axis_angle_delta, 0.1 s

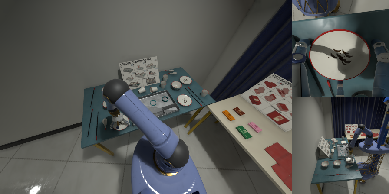R 413 269 797, 0 -1 -100, 50 87 -1, 142, tips 0 -87 144, 75 44 144, -75 43 144. Base. Camera 14 134 1599, 61 -14 -78, -23 -97 0

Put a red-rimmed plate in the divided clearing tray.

position: 0.0 0.0 0.0; rotation: 0.69 -0.71 0.17 0.1; thumb: 0.0 0.9 0.3; index: -0.6 -0.3 0.2; middle: 0.4 -0.2 0.2
